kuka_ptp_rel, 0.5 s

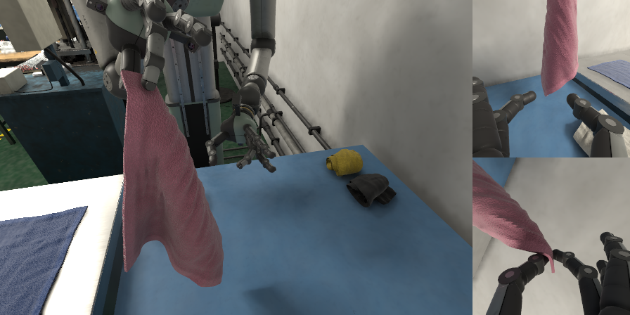R joints 24 -8 -41 118 78 -61 -86, 632 -45 1282, 92 7 -38, 27 60 76, 0, tips 0 -10 146, 23 78 145, 0 7 148, -23 78 145. L joints -26 11 -19 115 -3 -6 85, 483 60 1034, 89 -41 -18, -43 -90 -9, 45, tips 0 33 145, 23 -99 133, 0 -30 147, -23 -98 133. Torso joints 936. Base. Camera 904 4 1378, -77 14 -62, 19 98 -2

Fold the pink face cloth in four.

R: PTP_REL {A1 0.02, A2 -0.71, A3 -0.04, A4 0.55, A5 2.26, A6 0.52, A7 -23.62}
L: PTP_REL {A1 -0.01, A2 0.01, A3 0.01, A4 -0.07, A5 -0.01, A6 0.09, A7 0.01}
